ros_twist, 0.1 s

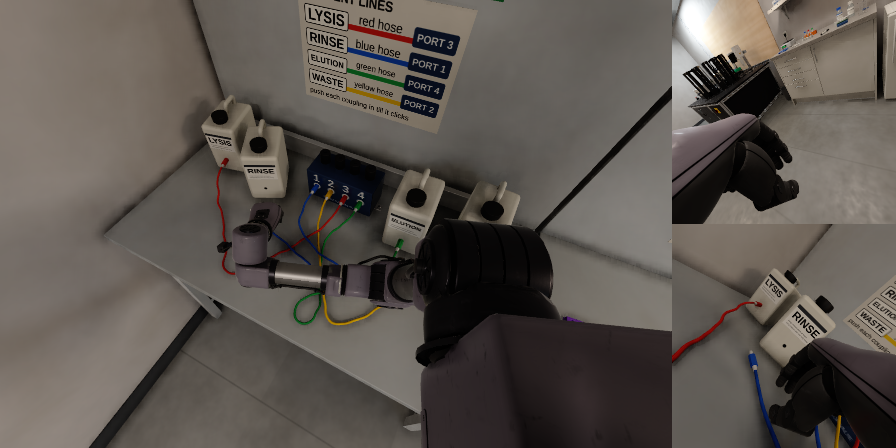R 413 -548 907, -4 -29 -96, 18 -94 28, 24, tips 15 27 124, 22 66 125, 5 66 125, -11 40 66, -27 38 59. L 412 602 956, 11 13 -99, 45 -89 -7, 23, tips 15 -28 124, 22 -66 125, 5 -66 125, -11 -40 66, -27 -38 59. Base. Head -84 55. Camera 168 -72 1630, 6 -57 -82, -99 -11 0

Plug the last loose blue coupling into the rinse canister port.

right_twist: {linear: {x: 0.088, y: -0.095, z: 0.010}, angular: {x: 0.23, y: -0.40, z: -1.24}}
right_gripper: {position: 0.024}
right_thumb: {thumb_x: 0.000, thumb_y: 0.000, thumb_z: 0.000}
right_index: {index_x: 0.000, index_y: 0.000, index_z: 0.000}
right_middle: {middle_x: 0.000, middle_y: 0.000, middle_z: 0.000}
right_ring: {ring_x: 0.000, ring_y: 0.000, ring_z: 0.000}
right_little: {little_x: 0.000, little_y: 0.000, little_z: 0.000}
left_twist: {linear: {x: 0.000, y: 0.000, z: 0.000}, angular: {x: 0.00, y: 0.00, z: 0.00}}
left_gripper: {position: 0.023}
left_thumb: {thumb_x: 0.000, thumb_y: 0.000, thumb_z: 0.000}
left_index: {index_x: 0.000, index_y: 0.000, index_z: 0.000}
left_middle: {middle_x: 0.000, middle_y: 0.000, middle_z: 0.000}
left_ring: {ring_x: 0.000, ring_y: 0.000, ring_z: 0.000}
left_little: {little_x: 0.000, little_y: 0.000, little_z: 0.000}
cmd_vel: {linear: {x: 0.000, y: 0.000}, angular: {z: 0.00}}
head: {pan: 0.00, tilt: 0.00}
